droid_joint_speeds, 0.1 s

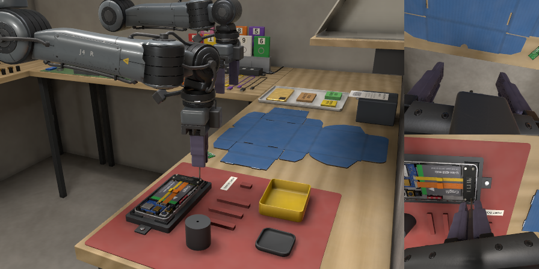R joints 9 2 -16 79 -51 -85 53, 423 -102 75, 0 0 -100, -23 97 0, 12. L joints -17 -1 2 114 1 -97 -3, 330 260 140, 0 0 -100, 0 -100 0, 94. Torso joints 708. Base. Camera 765 -754 426, -42 83 -37, 89 45 -2

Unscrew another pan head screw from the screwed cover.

[-0.19, -0.03, -0.11, 0.21, 1.13, -0.06, 1.11, 1.00, 0.00, 0.00, 0.00, 0.00, 0.00, 0.00, 0.00, 0.00, 0.000, 0.000, 0.000, 0.00]
